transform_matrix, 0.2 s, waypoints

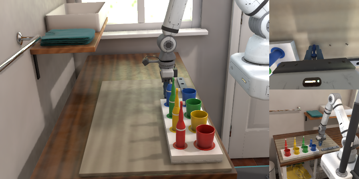R 474 40 34, 0 0 -100, 0 -100 0, 13. Base. Camera 606 1225 570, 0 -92 -40, -100 1 -4
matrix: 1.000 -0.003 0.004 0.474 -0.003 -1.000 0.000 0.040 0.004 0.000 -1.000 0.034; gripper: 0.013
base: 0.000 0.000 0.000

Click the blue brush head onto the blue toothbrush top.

matrix: 1.000 -0.003 0.004 0.474 -0.003 -1.000 0.000 0.041 0.004 0.000 -1.000 0.049; gripper: 0.000
